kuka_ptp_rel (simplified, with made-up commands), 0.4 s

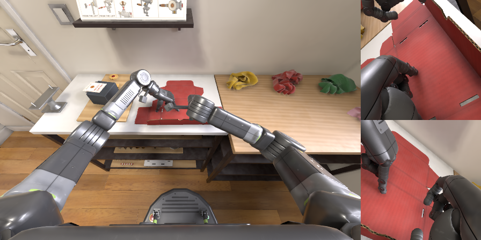R joints 55 23 -62 114 13 -96 67, 500 -54 72, 18 0 -98, 98 -5 18, 25, tips 17 20 106, 16 76 107, 6 44 74, -10 40 66, -21 39 60. L joints 60 16 -45 63 76 -81 -60, 562 68 12, 1 1 -100, -3 100 1, 72, tips 16 13 123, 15 -105 124, 6 -43 74, -10 -40 66, -21 -39 60. Torso joints 256. Base. Camera 102 0 537, 60 0 -80, -1 -100 0

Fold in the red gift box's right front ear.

R: PTP_REL {A1 -3.99, A2 11.73, A3 3.22, A4 11.03, A5 2.04, A6 -2.13, A7 3.12}
R: GRIP(25.4)
R: SET_thumb({thumb_x 0.0, thumb_y -1.9, thumb_z 1.3})
L: GRIP(57.1)
L: SET_thumb({thumb_x -0.4, thumb_y -1.9, thumb_z 0.4})
